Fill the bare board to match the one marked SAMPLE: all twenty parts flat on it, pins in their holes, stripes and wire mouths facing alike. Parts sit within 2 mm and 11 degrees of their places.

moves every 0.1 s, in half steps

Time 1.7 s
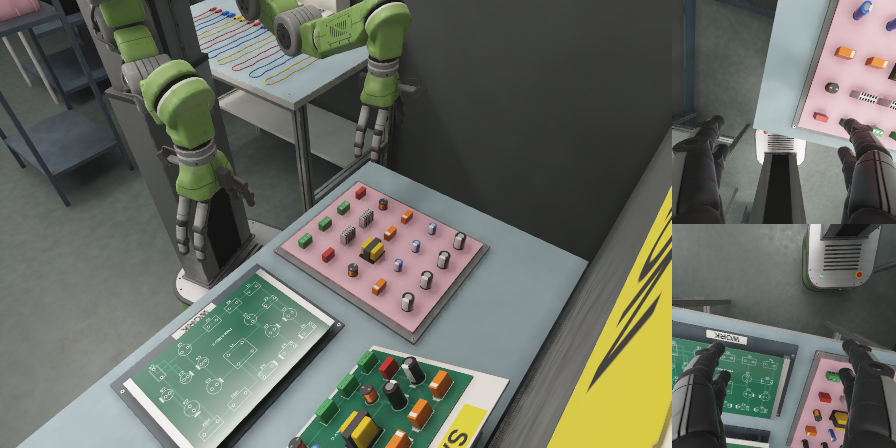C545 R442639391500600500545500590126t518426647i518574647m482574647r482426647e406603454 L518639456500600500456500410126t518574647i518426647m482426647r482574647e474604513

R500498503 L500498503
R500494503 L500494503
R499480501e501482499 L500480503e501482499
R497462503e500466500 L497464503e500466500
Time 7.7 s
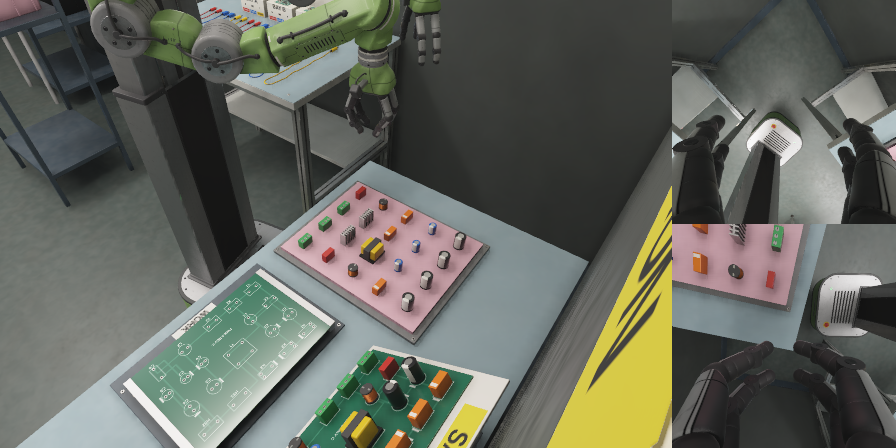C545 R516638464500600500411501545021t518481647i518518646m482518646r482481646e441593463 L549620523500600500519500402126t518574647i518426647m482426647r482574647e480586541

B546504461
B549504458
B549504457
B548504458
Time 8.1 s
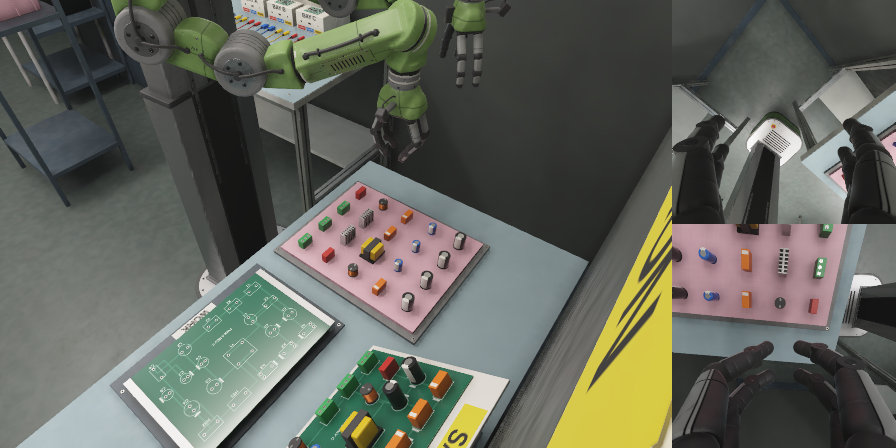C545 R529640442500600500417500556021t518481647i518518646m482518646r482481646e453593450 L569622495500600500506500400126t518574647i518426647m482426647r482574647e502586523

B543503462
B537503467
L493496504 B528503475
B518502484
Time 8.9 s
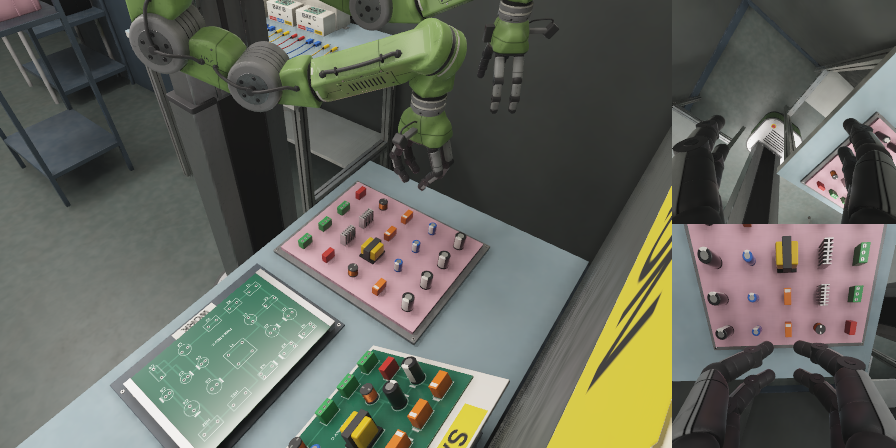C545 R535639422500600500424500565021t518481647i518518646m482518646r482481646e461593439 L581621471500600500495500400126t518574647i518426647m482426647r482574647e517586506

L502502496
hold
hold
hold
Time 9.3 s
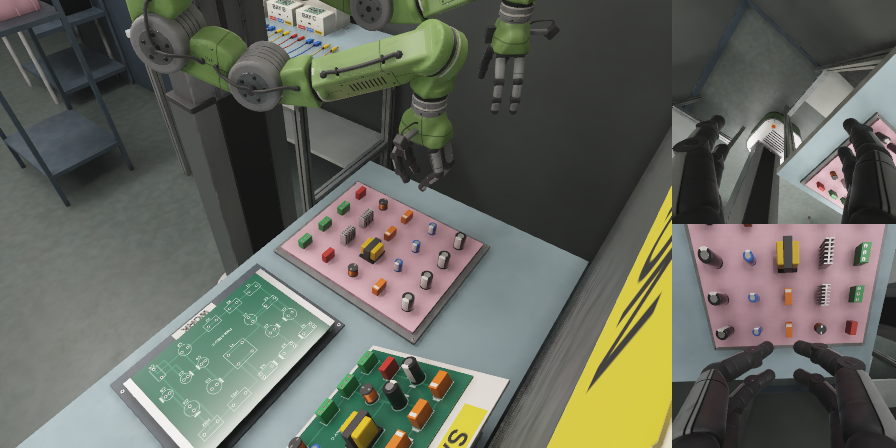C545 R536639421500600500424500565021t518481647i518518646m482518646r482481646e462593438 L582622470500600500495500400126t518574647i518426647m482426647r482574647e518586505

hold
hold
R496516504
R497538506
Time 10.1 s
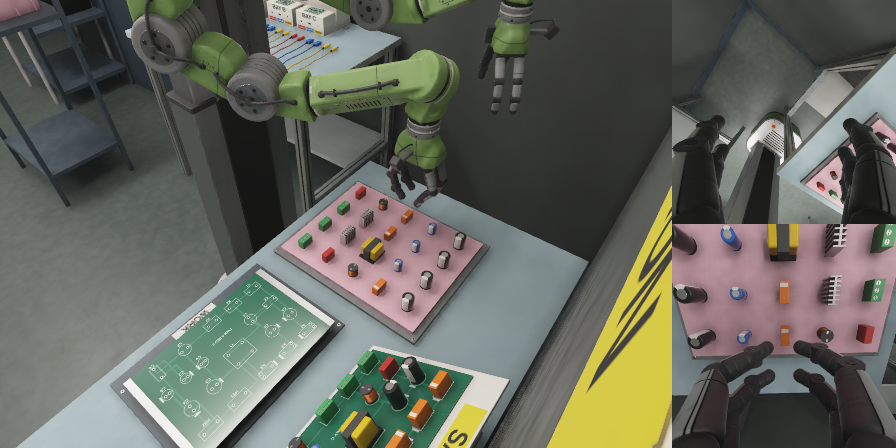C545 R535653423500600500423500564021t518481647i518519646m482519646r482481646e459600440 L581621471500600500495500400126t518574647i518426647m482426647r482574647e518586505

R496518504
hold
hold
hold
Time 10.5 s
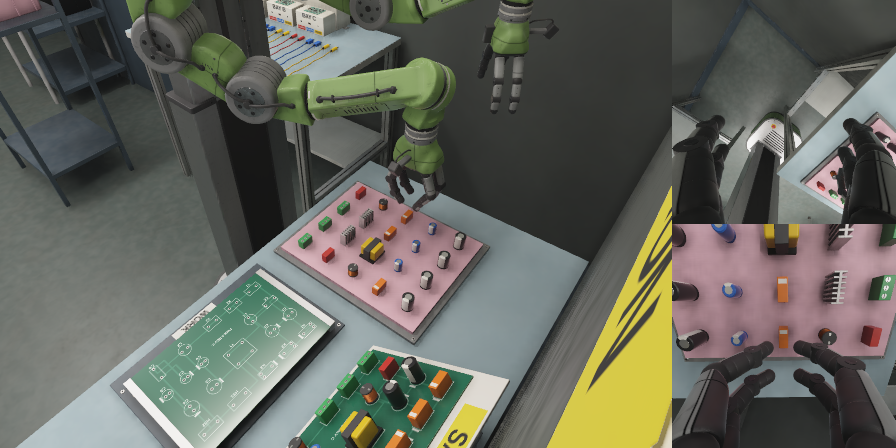C545 R534656424500600500423500563021t518481647i518519646m482519646r482481646e459601440 L581621471500600500495500400126t518574647i518426647m482426647r482574647e518586505

hold
R497518500
R497538500
R497540500 L497498500
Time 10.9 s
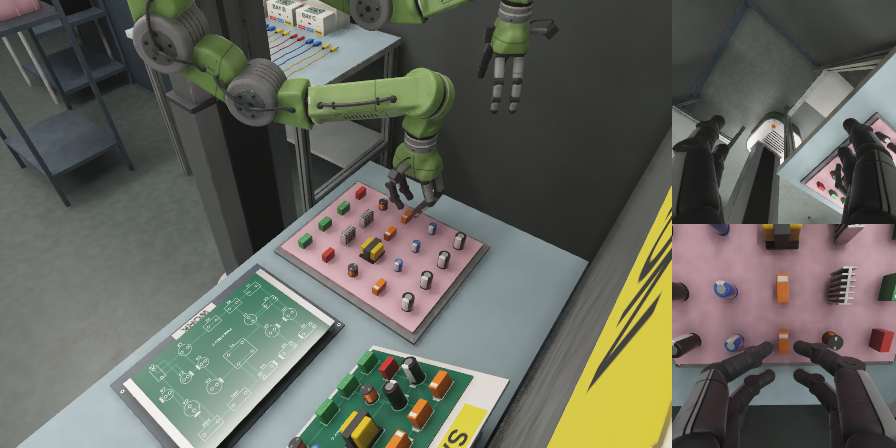C545 R534660424500600500423500563021t518481647i518519646m482519646r482481646e459602440 L581621471500600500495500400126t518574647i518426647m482426647r482574647e518586505

R499532499
R497518500
R499506501
hold
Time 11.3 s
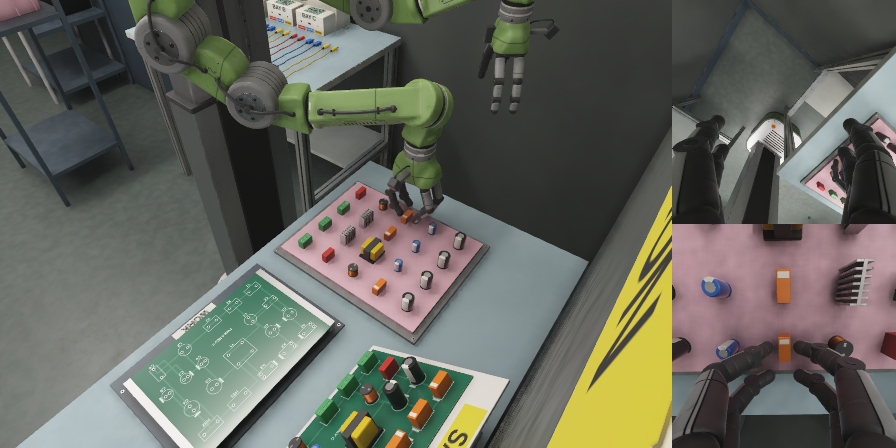C545 R535665424500600500423500563021t518481647i518519646m482519646r482481646e459603440 L581621471500600500495500400126t518574647i518426647m482426647r482574647e518586505

hold
R497498500t500503500i500498500m500498500r500502500
Rt500505500i500496500m500496500r500504500
Rt500505500
Rt500505500i500495500m500495500r500505500
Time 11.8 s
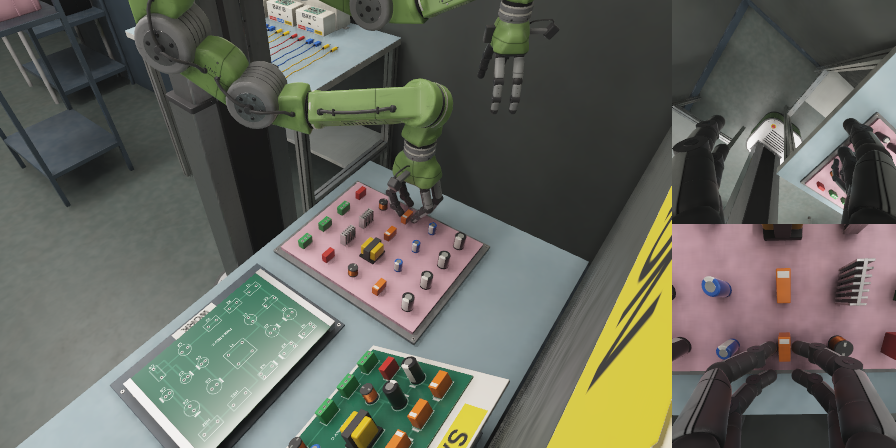C545 R535665424500600500423500563014t518486647i518516646m482516646r482484646e459603440 L581621471500600500495500400126t518574647i518426647m482426647r482574647e518586505

Rt500505500i500495500m500495500r500505500
Rt500505500
Rt500500499i500501500m500495500r500505500
Rt500499499m500495500r500505500
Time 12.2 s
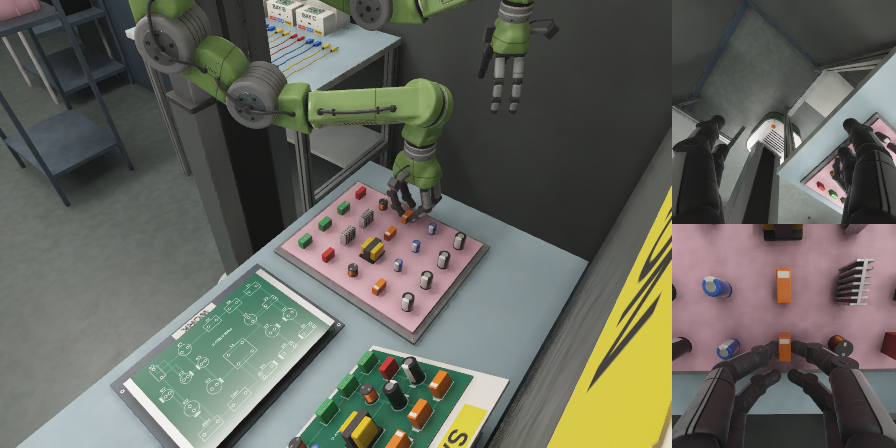C545 R535664424500600500423500563010t518488647i518514647m482511646r482489646e459603440 L581621471500600500495500400126t518574647i518426647m482426647r482574647e518586505

R497496500i500500499m500495500r500505500
R497480500m500495500r500505500
R496462498t500507497i500490496m500492496r500508496
R486450485500508500500t500520490i500472485m500474484r500526484
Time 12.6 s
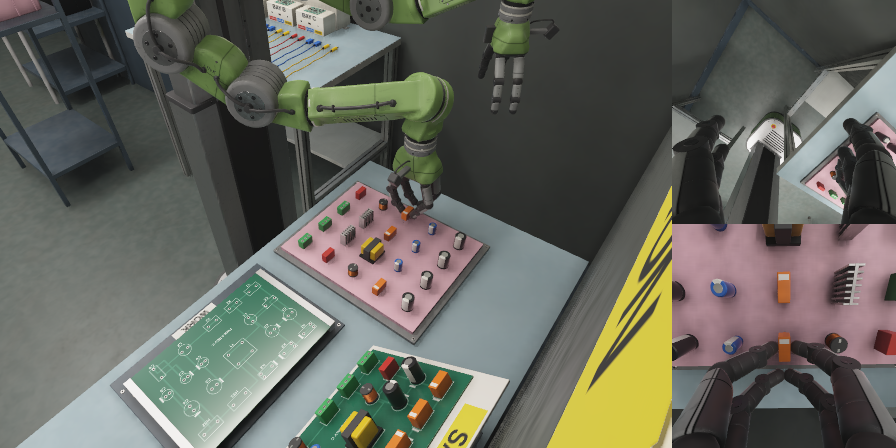C545 R534660424501600500423501563011t518488646i518514646m482506647r482493647e458602440 L581621471500600500495500400126t518574647i518426647m482426647r482574647e518586505

R476446468500522500500t500530482i500458472m500461469r500539469
R462458442501548501500t500532479i500456467m500458465r500542465
R450476421501572501500i500456468m500459466r500541466
R442490409500586503500t500531480r500540467
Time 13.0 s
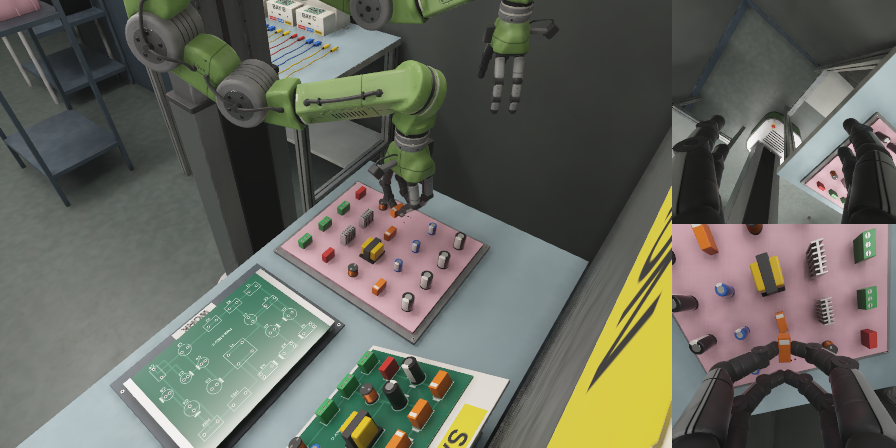C545 R527652412501600500447500585006t518490645i518512645m482504645r482495645e454601437 L581621471500600500495500400126t518574647i518426647m482426647r482574647e518586505

R442496406499590501500
R439500406499592501500m500460467
R436500406499592501500
R434498409500592500500
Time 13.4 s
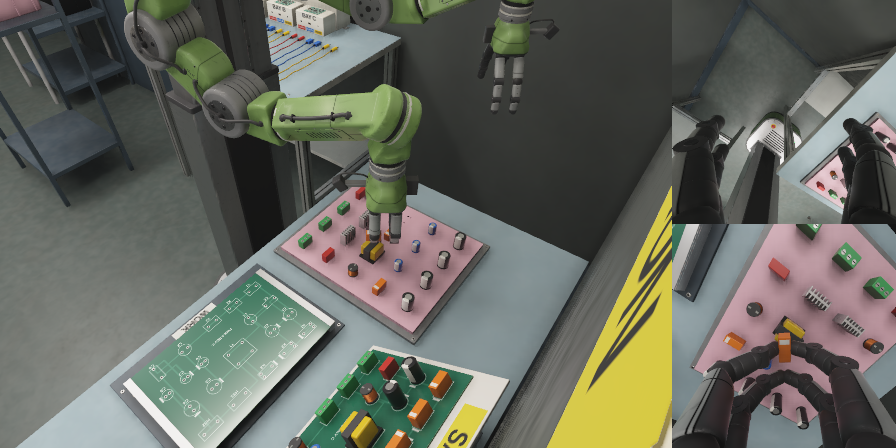C545 R515651392501600500513500599006t518490645i518512645m482504645r482495645e450603432 L581621470500600500495500400126t518574647i518426647m482426647r482574647e518586505

R432498410500592500500
R431500409499592501500
R429500410500592503500
R426498413499590501500
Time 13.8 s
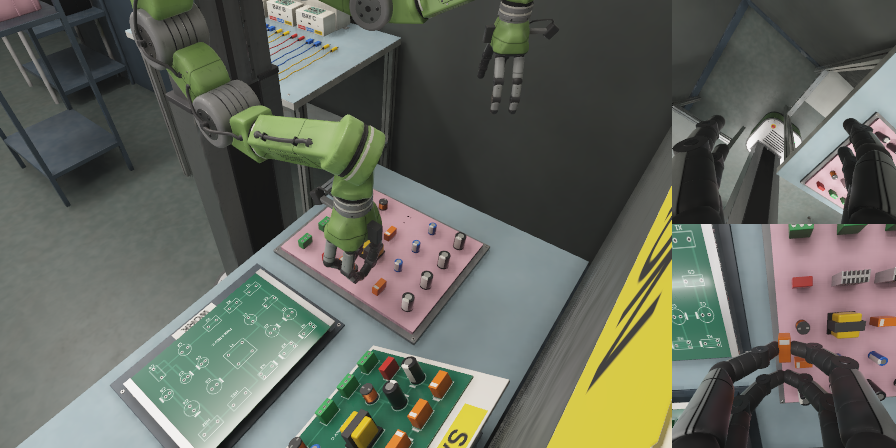C545 R500651372501600501573499568006t518490645i518512645m482504645r482495645e447605425 L581621471500600500495500400126t518574647i518426647m482426647r482574647e518586505

R425498414499590501500
R426498418499592501500
R425498420499592501500
R423500424499590501500
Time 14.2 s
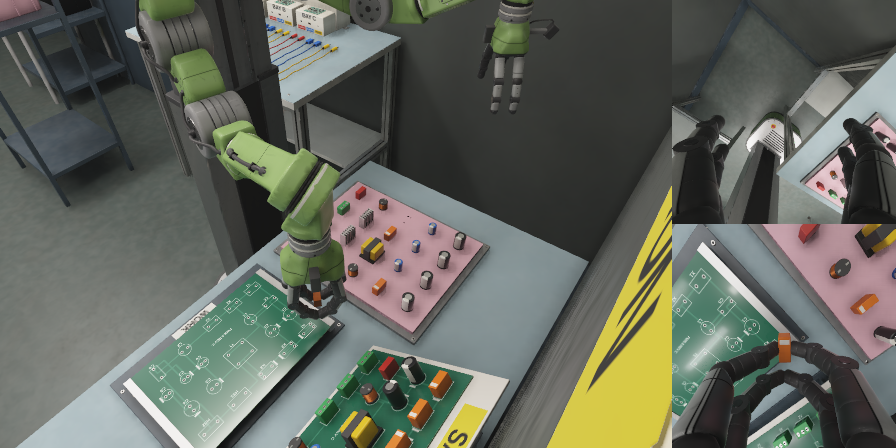C545 R484651354500600500600500506006t518490645i518512645m482504645r482495645e444605417 L581621470500600500495500400126t518574647i518426647m482426647r482574647e518586505

R423498424500590500500
R426500427500584500500
R431502433499572501500
R445508445499550501500
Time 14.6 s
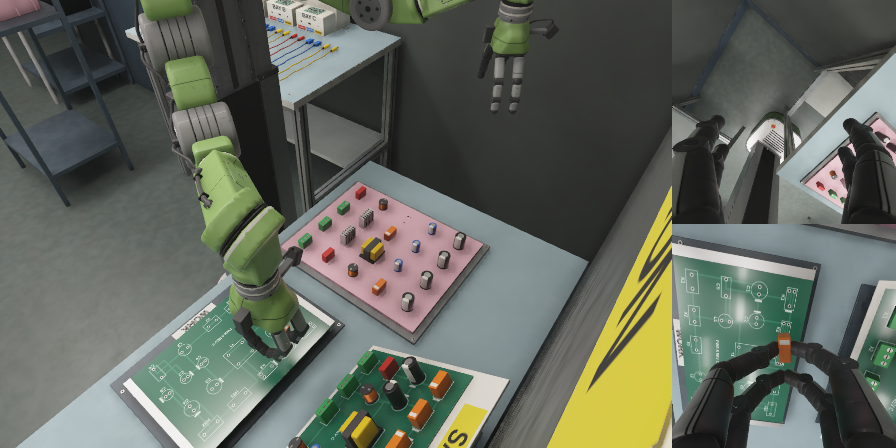C545 R468652337500600501584500446006t518490645i518512645m482504645r482495645e441603408 L581621470500600500495500400126t518574647i518426647m482426647r482574647e518586505

R462512459497526500500
R478520479
R492522494499502501500
R499514501
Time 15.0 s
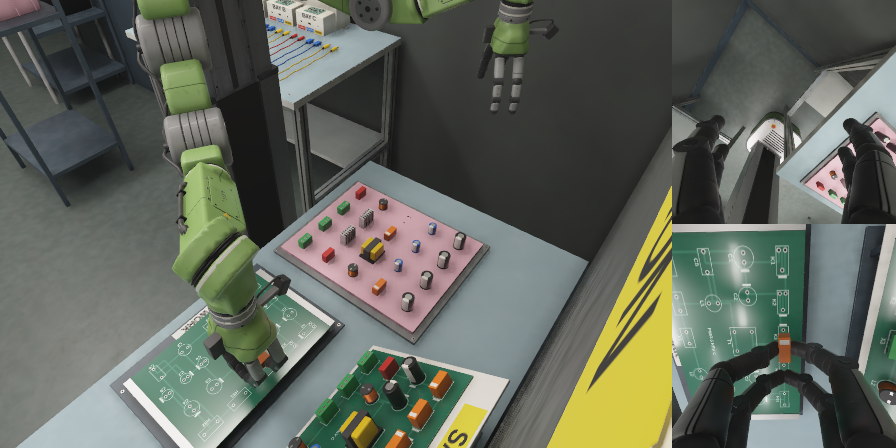C545 R463656331500600501578500437006t518490645i518512645m482504645r482495645e439603404 L581621470500600500495500400126t518574647i518426647m482426647r482574647e518586505

R500504503
hold
hold
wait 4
R500498503
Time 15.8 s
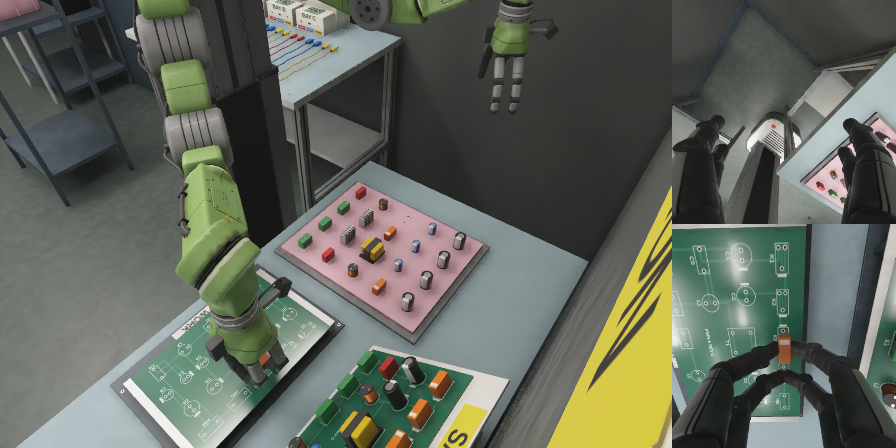C545 R463657331500600500577500437006t518490645i518512645m482504645r482495645e439603404 L581621470500600500495500400126t518574647i518426647m482426647r482574647e518586505

R501498504
hold
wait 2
R500500503
R497506503
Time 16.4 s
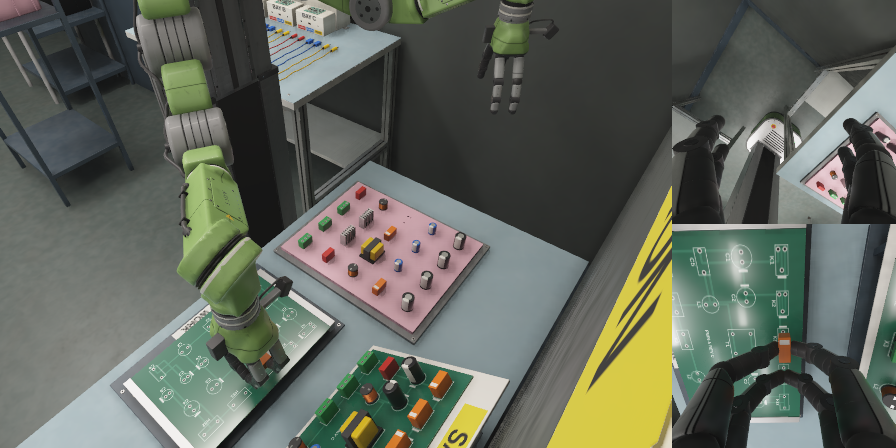C545 R463657331500600500577500437006t518490645i518512645m482504645r482495645e439603404 L581621470500600500495500400126t518574647i518426647m482426647r482574647e518586505

R496510504
R497510503
R500508503
R500508503
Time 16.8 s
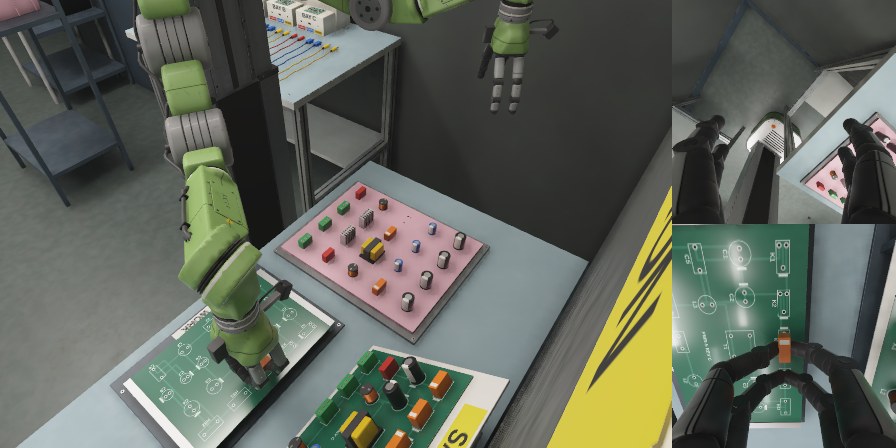C545 R463659332500600500577500437006t518490645i518512645m482504645r482495645e439604405 L581621470500600500495500400126t518574647i518426647m482426647r482574647e518586505

R500510503
R499510501
R499508501
R499508501
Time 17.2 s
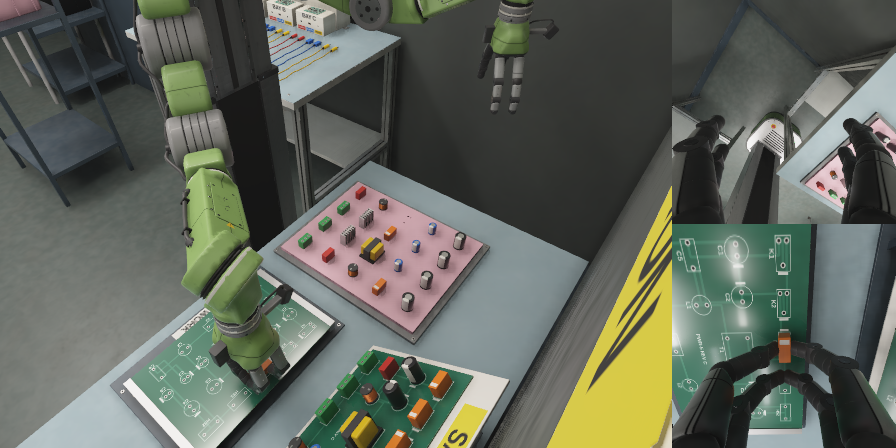C545 R463662332500600500577500437006t518490645i518512645m482504645r482495645e439605405 L581621470500600500495500400126t518574647i518426647m482426647r482574647e518586505

R499508501
R498510504
hold
hold
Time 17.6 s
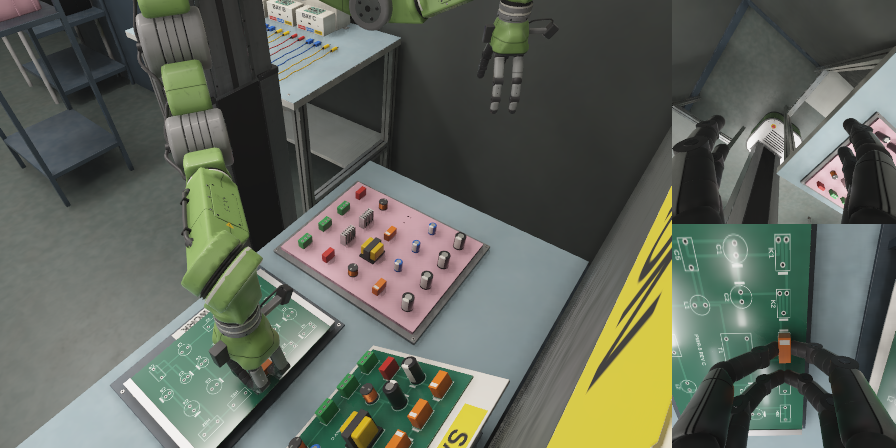C545 R463662332500600500577500437006t518490645i518512645m482504645r482495645e439604405 L581621471500600500495500400126t518574647i518426647m482426647r482574647e518586505

R499498501
R500490503
R499490501
R499492501
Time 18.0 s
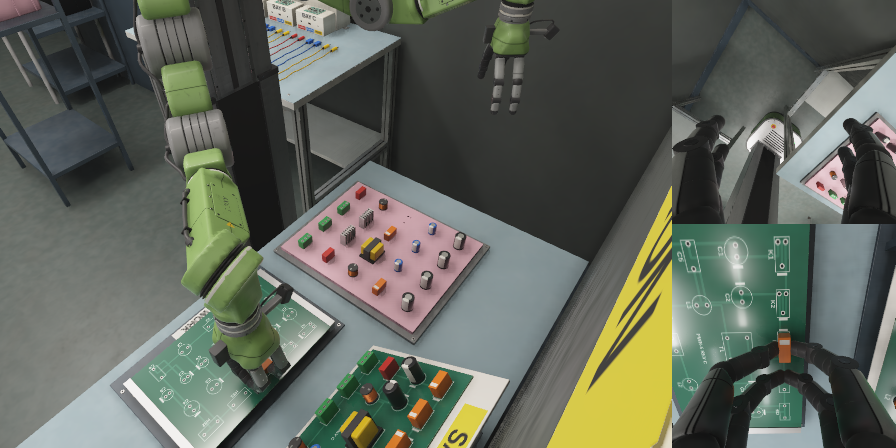C545 R463661332500600500577500437006t518490645i518512645m482504645r482495645e439604405 L581621470500600500495500400126t518574647i518426647m482426647r482574647e518586505

R498496504
hold
hold
hold
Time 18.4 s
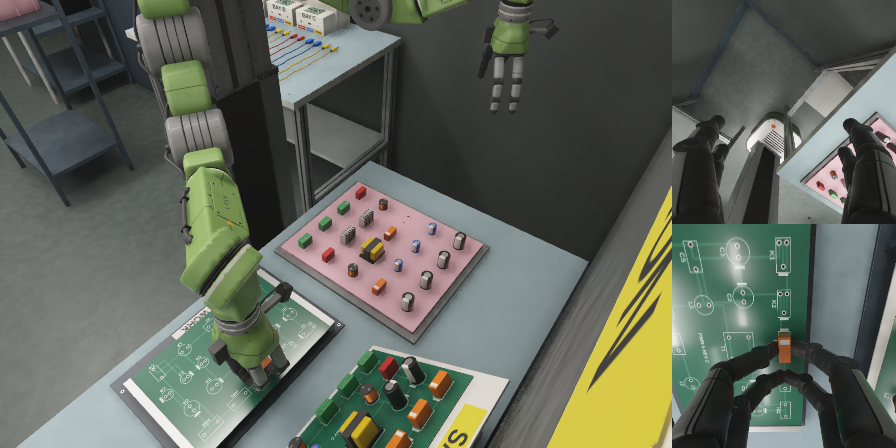C545 R463661332500600500577500437006t518490645i518512645m482504645r482495645e439604405 L581621470500600500495500400126t518574647i518426647m482426647r482574647e518586505

hold
R499500501
R497502503
R497506503
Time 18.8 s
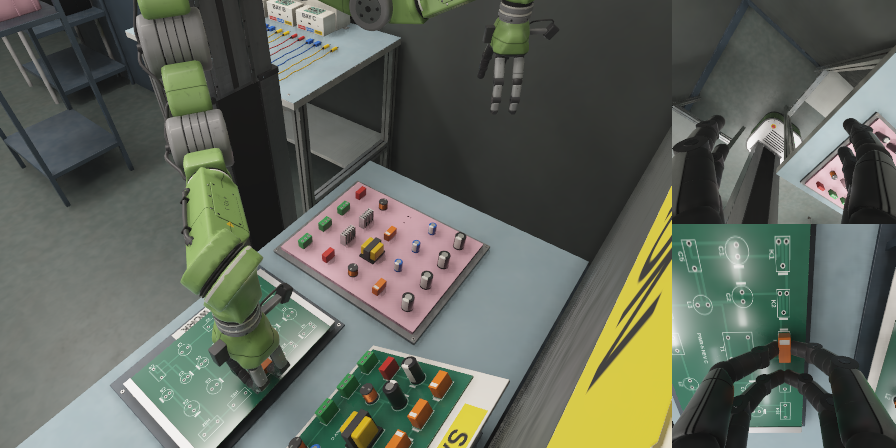C545 R463661332500600500577500437006t518490645i518512645m482504645r482495645e439604405 L581621470500600500495500400126t518574647i518426647m482426647r482574647e518586505

R499508501
R499506501
R499508501
R499510501
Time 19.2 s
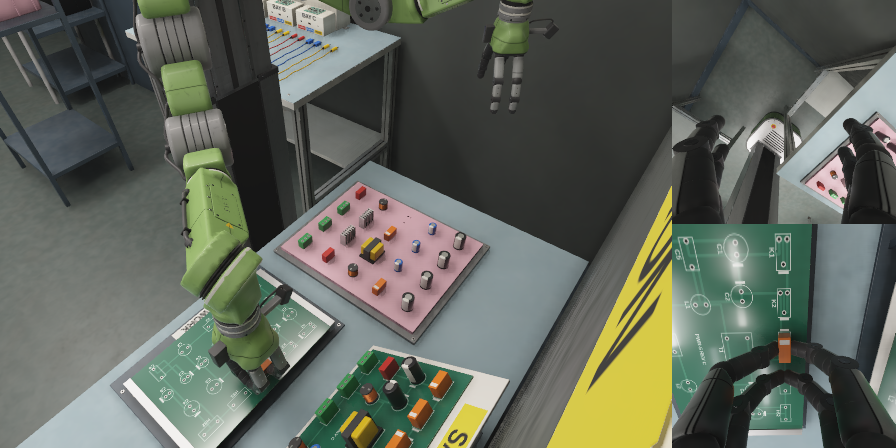C545 R463662332500600500577500437006t518490645i518512645m482504645r482495645e439604405 L581621471500600500495500400126t518574647i518426647m482426647r482574647e518586505

hold
hold
hold
R500498503
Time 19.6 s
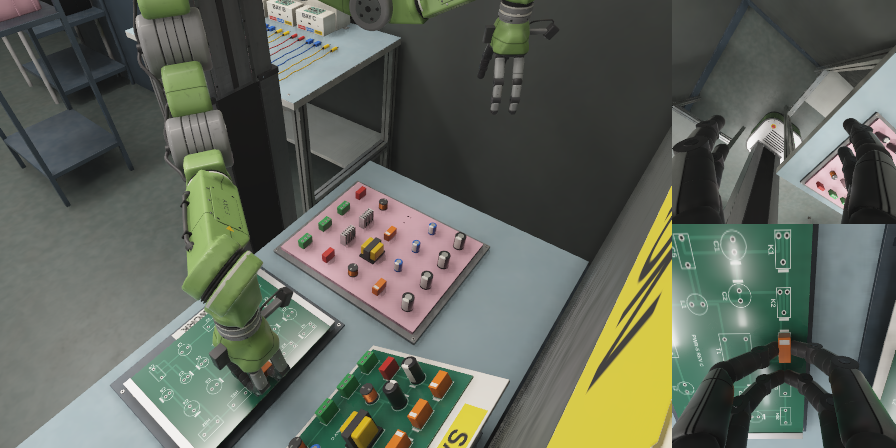C545 R463663332500600500577500437006t518490645i518512645m482504645r482495645e439605405 L581621470500600500495500400126t518574647i518426647m482426647r482574647e518586505

hold
R499498501
hold
Rt500526484i500461474m500464473r500536473
Rt500512495i500482492m500483491r500517491
Rt500499500i500500501m500500501r500500501
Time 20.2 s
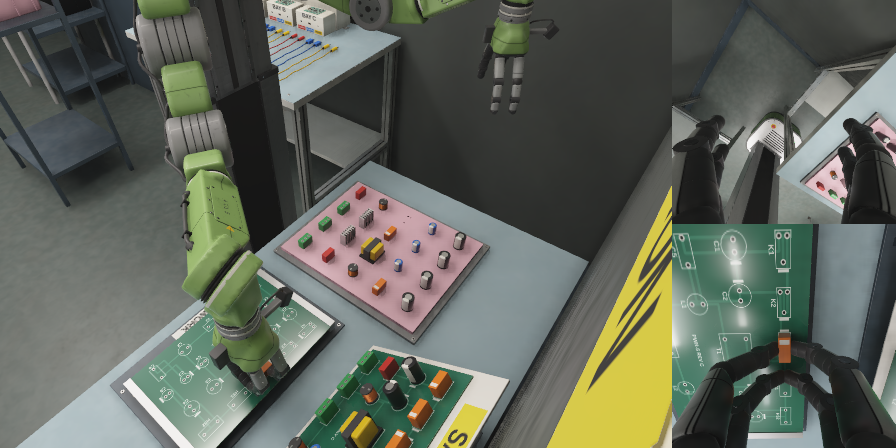C545 R463663332500600500577500437006t518490645i518512645m482505645r482495645e439605405 L581621470500600500495500400126t518574647i518426647m482426647r482574647e518586505

Rt500499500i500501500m500501500r500499500
Rt500499500i500501500m500501500r500499500
Rt500499499i500501499m500501499r500499499
Rt500496499i500504499m500504499r500496499
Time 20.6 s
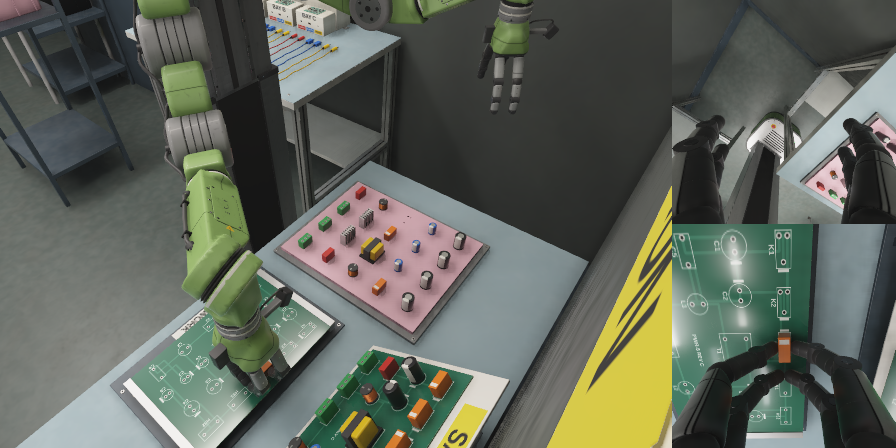C545 R463663332500600500577500437012t518487645i518515646m482507646r482492646e439605405 L581621470500600500495500400126t518574647i518426647m482426647r482574647e518586505

Rt500493500i500506500m500510500r500491500
Rt500493501i500506501m500510501r500490501
Rt500497501i500502501
R500496503t500500501i500499501m500504501
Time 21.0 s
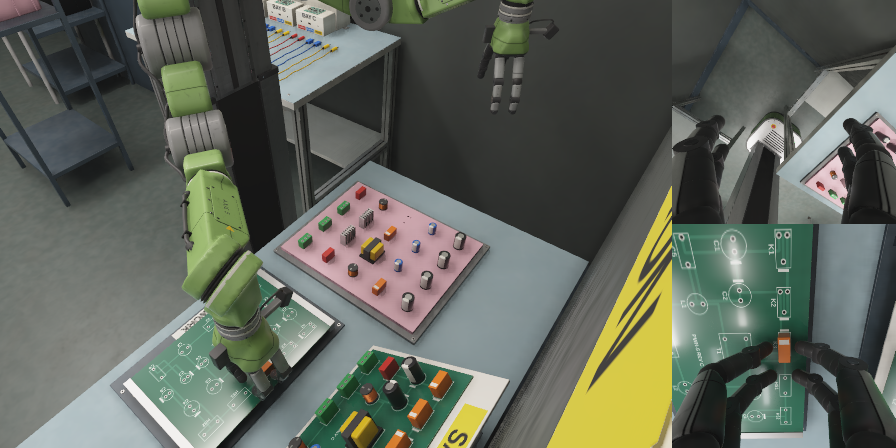C545 R463663332500600500577500437024t518481646i518520646m482517646r482483646e439605405 L581621470500600500495500400126t518574647i518426647m482426647r482574647e518586505

R501482504r500498501
R503464509
R513456532m500501500r500499500
R526456560
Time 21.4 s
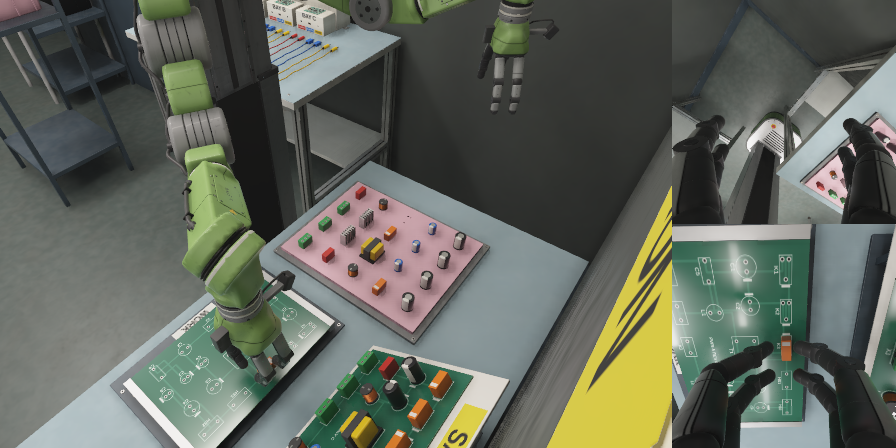C545 R465656336500600500577500437021t518481646i518518647m482518647r482482647e439605407 L581621470500600500495500400126t518574647i518426647m482426647r482574647e518586505

R540468583
R546484596500500500500
R548496603
R546498602
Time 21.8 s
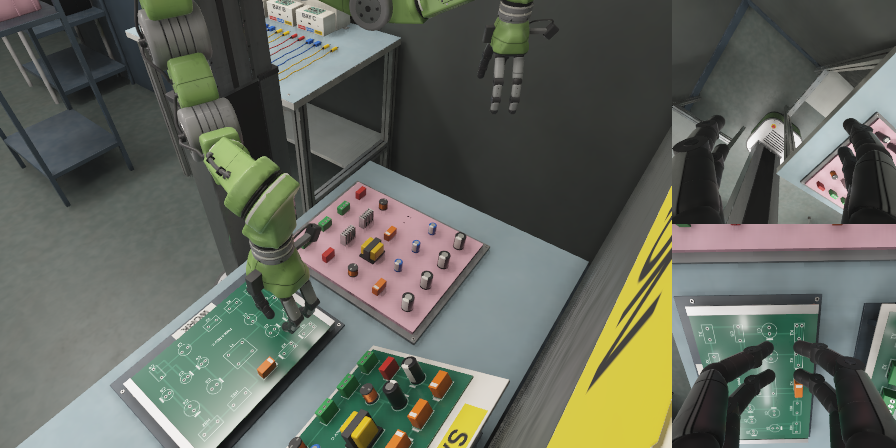C545 R475653356500600499577499437021t518482646i518518647m482519646r482482646e439609421 L581621471500600500495500400126t518574647i518426647m482426647r482574647e518586505

R548500601
R548502601
R546502602
R548500603
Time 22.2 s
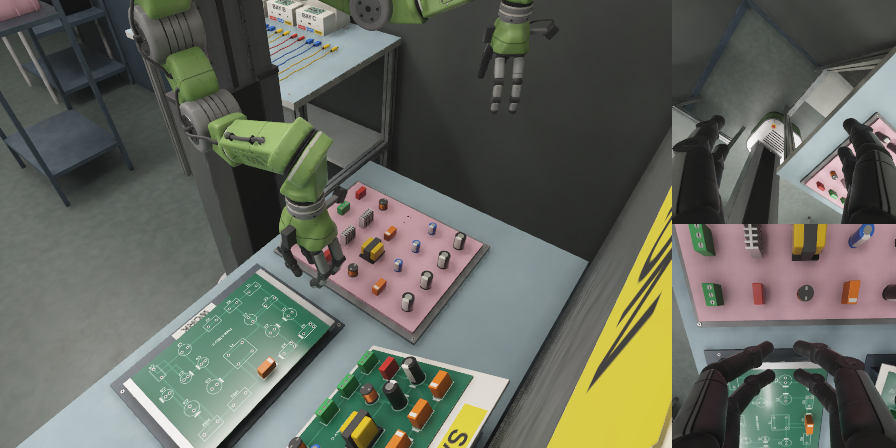C545 R485653378500600499577499437021t518482646i518518647m482519646r482481646e437612433 L581621470500600500495500400126t518574647i518426647m482426647r482574647e518586505

R548500601
R546502599
R541502590
R534504577
